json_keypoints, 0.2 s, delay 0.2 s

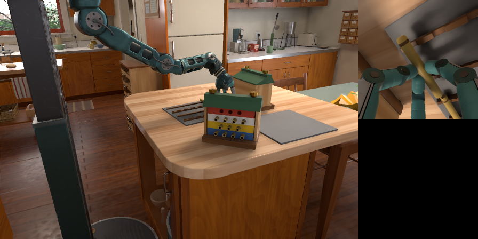R 705 35 955, 18 2 -98, -57 82 -9, 9, tips 0 -10 150, 17 10 154, -8 5 150. Base. Camera 2 -1070 1377, 34 87 -37, 93 -38 -3
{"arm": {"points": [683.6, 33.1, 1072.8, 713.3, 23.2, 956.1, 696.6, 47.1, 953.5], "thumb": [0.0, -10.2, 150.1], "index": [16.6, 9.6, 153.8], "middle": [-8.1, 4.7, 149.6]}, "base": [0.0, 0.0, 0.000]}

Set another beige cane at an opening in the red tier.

{"arm": {"points": [669.1, 54.8, 1108.6, 696.2, 48.6, 991.4, 684.8, 64.9, 989.6], "thumb": [0.0, -7.2, 148.7], "index": [1.2, 0.4, 146.1], "middle": [-3.2, 1.7, 147.1]}, "base": [-0.1, 0.0, 0.000]}
